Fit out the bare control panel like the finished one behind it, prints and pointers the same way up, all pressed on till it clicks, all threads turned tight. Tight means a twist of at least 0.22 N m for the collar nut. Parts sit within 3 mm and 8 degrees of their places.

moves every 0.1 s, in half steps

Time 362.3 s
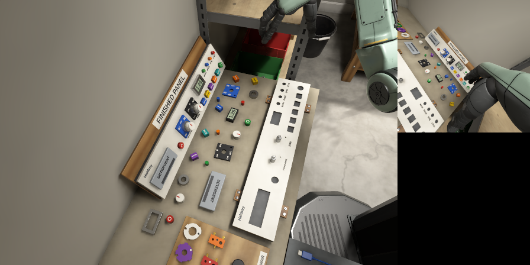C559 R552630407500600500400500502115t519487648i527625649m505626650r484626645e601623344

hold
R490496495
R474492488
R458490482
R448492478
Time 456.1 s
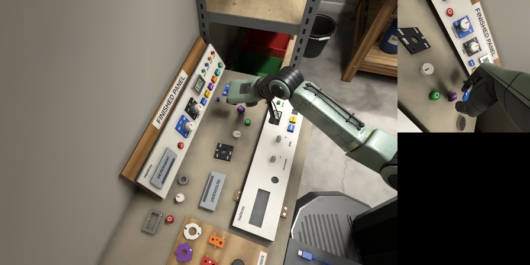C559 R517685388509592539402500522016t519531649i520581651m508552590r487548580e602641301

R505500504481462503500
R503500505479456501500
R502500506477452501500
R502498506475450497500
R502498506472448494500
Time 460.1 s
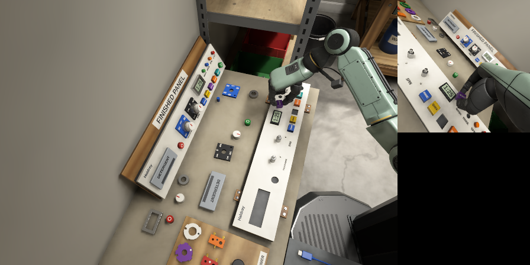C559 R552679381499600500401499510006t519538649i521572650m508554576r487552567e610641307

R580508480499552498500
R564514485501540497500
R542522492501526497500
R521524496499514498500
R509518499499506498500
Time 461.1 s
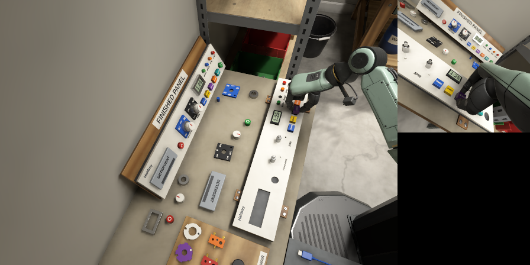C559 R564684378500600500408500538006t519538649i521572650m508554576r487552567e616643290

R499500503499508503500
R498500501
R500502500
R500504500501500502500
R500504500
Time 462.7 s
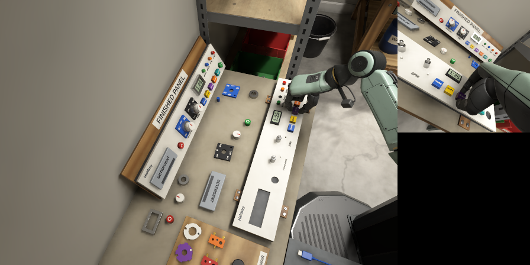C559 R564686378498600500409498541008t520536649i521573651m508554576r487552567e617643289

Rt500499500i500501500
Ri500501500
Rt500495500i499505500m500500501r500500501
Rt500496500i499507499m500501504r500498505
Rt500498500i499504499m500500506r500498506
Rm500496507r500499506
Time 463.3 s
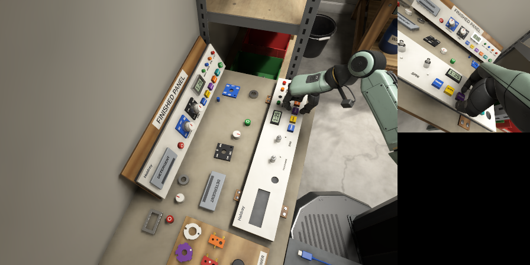C559 R564686378498600500409498541016t519532649i520580650m509554580r487550571e617643289

Rt500501500m499498507r500499506
R500498500t500501500i500499500m499501504r500499506
Rm500502504r500498505
R500496500m500500503
R499492498m500500502
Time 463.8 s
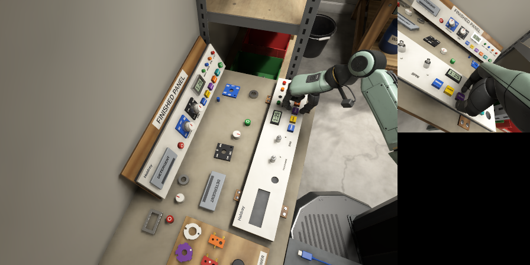C559 R564685378498600500409498541014t519533649i520579650m508553588r487548580e617643289

R499488498m500500502
R494482494500498500500t500497500i500503500
R481474486499494498500
R461474468499486498500
R435482449500476500500
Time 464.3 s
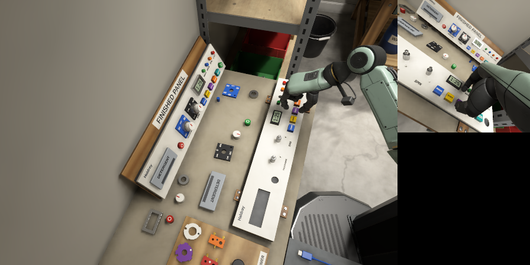C559 R559680375499600500407499536018t519531649i520581650m508553590r487548580e616643289

R418492434500472500500
R410498429500470500500
R409500427500468500500
R408500426498468501500
R408500426498468501500
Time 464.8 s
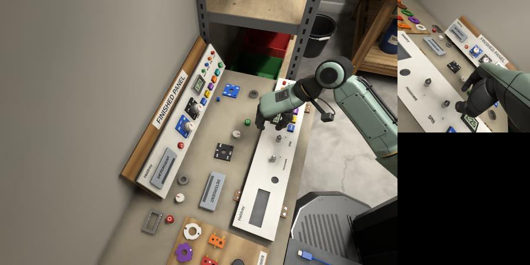C559 R535679355500600500400500508018t519530649i520582650m508553590r487548580e614643290

R408500426498468501500
R408500426498466501500
R406500427498468501500
R407500428499468503500
R409500427499468503500
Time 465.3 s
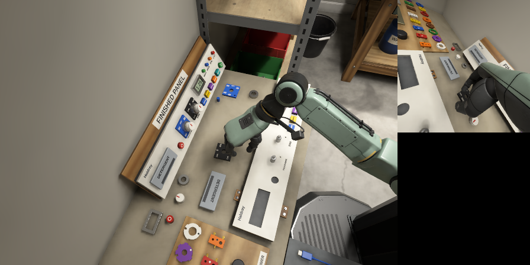C559 R510679335501600501403501476018t519530649i520582650m508553590r487548580e604642296

R408500426497468502500
R408498426497468502500
R407498428499468503500
R406500427499468503500
R408500426498468501500
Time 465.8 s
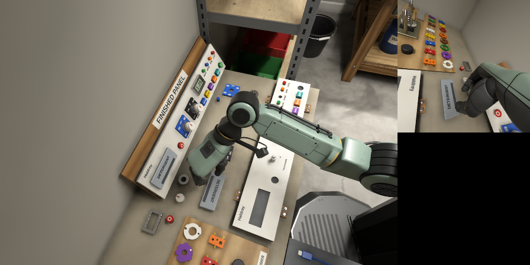C559 R484679314501600500415501448018t519530649i520582650m508553590r487548580e585637300

R408500426498468501500
R411502431499470503500
R416504435499472503500
R422510440499474503500
R436518451499478503500
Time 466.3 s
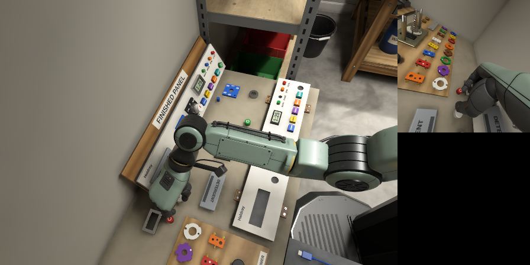C559 R461680295501600500433501426018t519530649i520582650m508553590r487548580e560624300

R453526463499484503500
R473530479499490503500
R489530493
R497520499
R500510500
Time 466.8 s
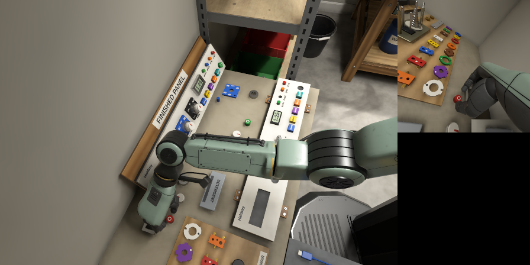C559 R454687289500600500439500420018t519530649i520582650m508553590r487548580e551618299

R500504500
hold
hold
hold
R499514503
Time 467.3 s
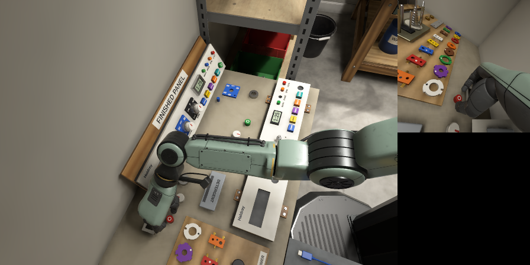C559 R454688289500600500439500420018t519530649i520582650m508553590r487548580e552618299

R499524503
R501522502
R500514500t500503500i499499500
Rt500506500i500495500
R500500500t500506500i501492500
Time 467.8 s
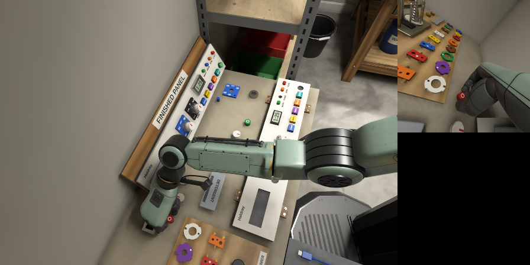C559 R454693289500600500439500421013t519534649i520579650m508553590r487548580e550617300

Rt500505500i501495500
Rt500505500i500495500
Rt500500499i500499500
Rt500503499i500495499m500500499r500500499
Rt501507498i502492498m500499496r500500497
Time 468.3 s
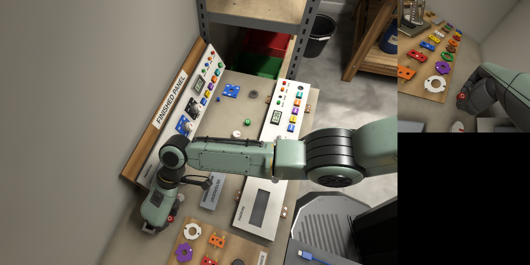C559 R454693290500600500439500421008t519537648i521574650m508553589r487548579e550617300

Rt501510497i502490497r500500496
R500496500m500500496r500500496
R500490500t501510497i501491497m500500496r500500496
R504476502t501510498m500500496r500500497
R512462504m500500496r500500497
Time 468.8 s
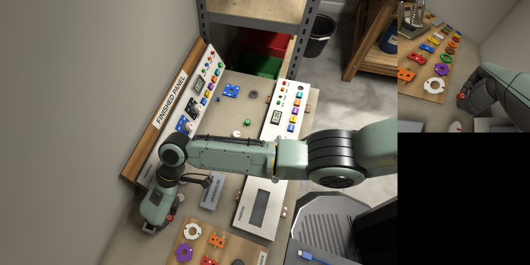C559 R454690290500600500439500421006t519538648i521573650m508552583r487548574e552618299

R531460509500502500500m500500496r500501497
R552466515499504498500
R571478522499506498500m500500496r500501497
R583486526499508498500
R594494528499508498500
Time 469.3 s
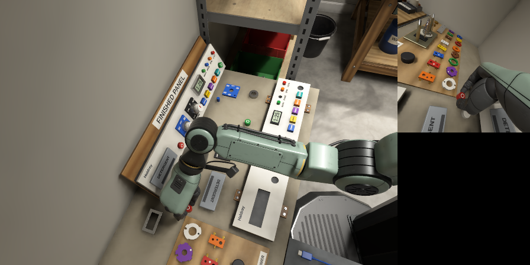C559 R469682294499600500436500423006t519538648i521574650m508552577r487549569e568629299

R603498532500510500500m500502499r500502499
R611502534501510497500
R614502534501510497500
R612500535499510498500
R612502535499510498500
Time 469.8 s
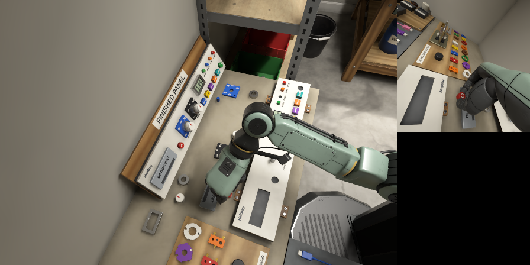C559 R502681305499600500428499431007t519538648i521574650m508554576r487551568e596640295

R612502535501510497500
R614502534501510497500
R607502531501508497500
R596502529501508497500
R577506525500506496500
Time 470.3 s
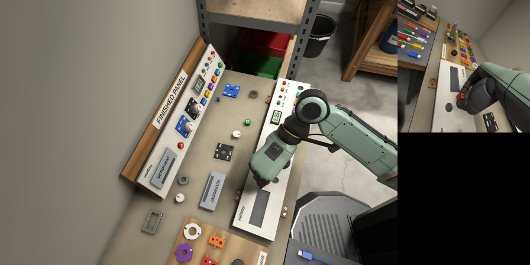C559 R531681314499600500422499438007t519538648i521574650m508554576r487551568e617643286

R551512517500504496500
R527514509
R511514502
R503510501
hold
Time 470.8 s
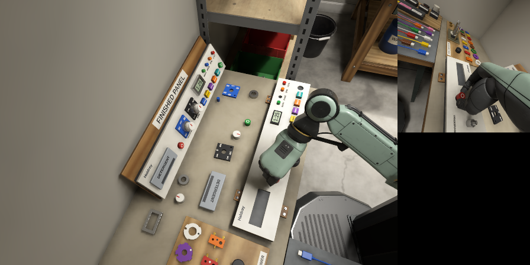C559 R537684315500600500421500438007t519538648i521574650m508554576r487551568e621643283

hold
R500502500499500503500
R501502502
R501502502499500503500
R498504501
R500506500
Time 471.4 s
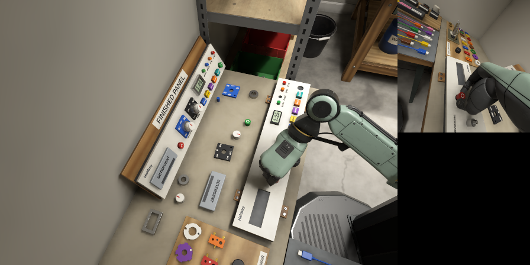C559 R537685316498600499421498438007t519538648i521574650m508554576r487551568e621643282

R500504500
R500504500
R500504500
hold
hold
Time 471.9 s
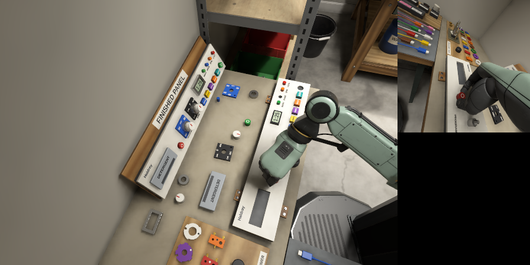C559 R537686316498600499421498438007t519538648i521574650m508554576r487551568e621643282

R500500500
hold
Rt501507498i501493498r500500499
Rt500502499i500498499r500500499
Rt500499500i500501500r500500501
Rr500500501
Rt500499500i500501500
Rt500499500
Rt500497500i499503500
hold
Rm500500502r500499503
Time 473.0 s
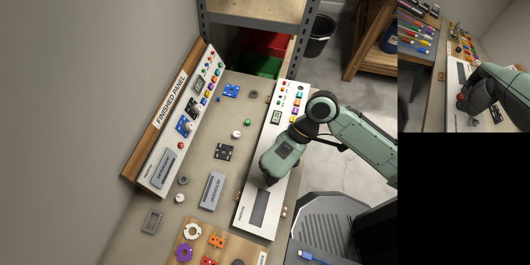C559 R537686316498600499421498438012t519535648i521577650m508554576r487551568e621643282

Rt500499500i500501500m500498508r500498506
Rt500499500i500501500m500499505r500499506
Rm499499508r500499506
R500498500m499500506r500499505
R500496500m500500506r500499504
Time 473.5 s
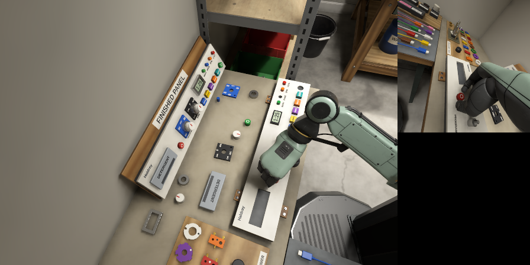C559 R537686316498600499421498438014t519533648i520580650m508552586r487549577e621643282

R500494500
R500492500m500500502
R497488499500502500500r500500501
R487484499500508500500
R472484497500516500500t500498500i499502500
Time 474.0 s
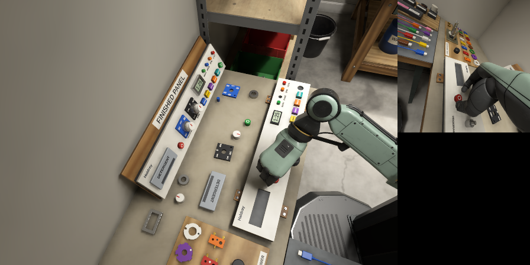C559 R535683316498600499419498441014t519533648i521580650m508552589r487549580e621643283

R452490495502528499500t500494500i499505500
R435496494502540499500t500491500i499508500
R428500491500544500500t500490500i499510500
R428500491500544500500t501490500i500511500
R429500493500544500500
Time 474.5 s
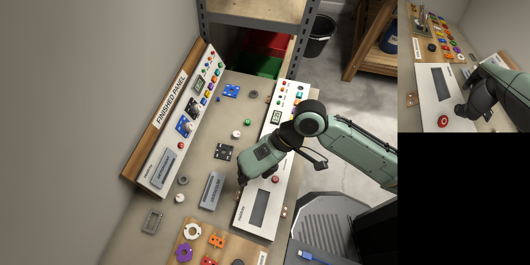C559 R520682314500600500405500469029t519523649i519589650m508552589r487549580e618643285

R429500493501542502500
R434502492501540502500t500498500
R435500494501540502500
R436502493501540502500
R436506493499538503500
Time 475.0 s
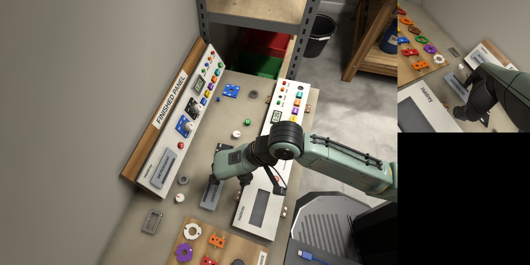C559 R500682312501600500401501512038t520517649i520595650m508552589r487549580e610643288

R444510493499534503500
R452514495501528502500
R467520497501520502500
R482522497501512502500
R493520500
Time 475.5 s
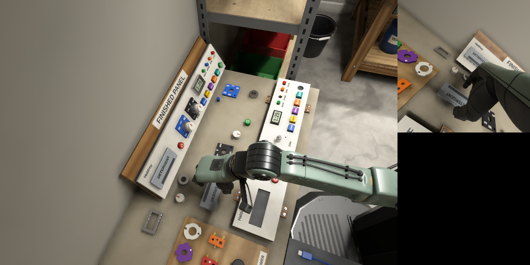C559 R488686310500600500406500535038t520517649i520595650m508552589r487549580e602642289

R498512501500502500500
hold
hold
hold
R502514499
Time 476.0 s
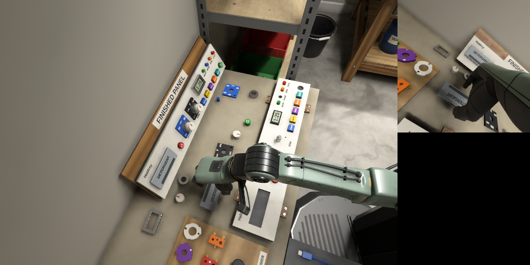C559 R488688311500600500407500536038t520517649i520595650m508552589r487549580e601642289

R502524499
R500522500
R500514500t500502500i500498500
Rt500505500i500495500
R500502500t500505500
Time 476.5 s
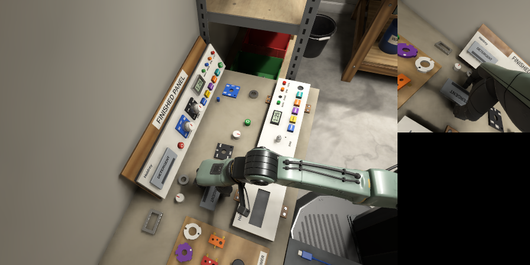C559 R488693311500600500407500536033t520520649i520592650m508552589r487549580e602642288

Rt500504500i500495500
Rt500504500i500495500
Ri500495500
Rt500501500i500497500
Rt501507499i501492499m500500498r500500498
Rt501513498i501487497m500500496r500500496
Rt501515497i502485497
